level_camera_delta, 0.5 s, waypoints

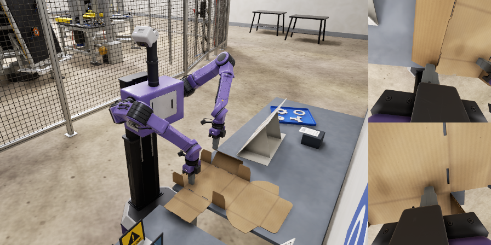R 40 938 1087, 0 100 0, -62 0 -78, 0. L 176 835 1260, -6 100 -8, -62 -10 -78, 0. Base. Camera 1733, 0 47 88, 100 0 0

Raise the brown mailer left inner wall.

R500506500500500500500 L463514453494500505500 B500500500
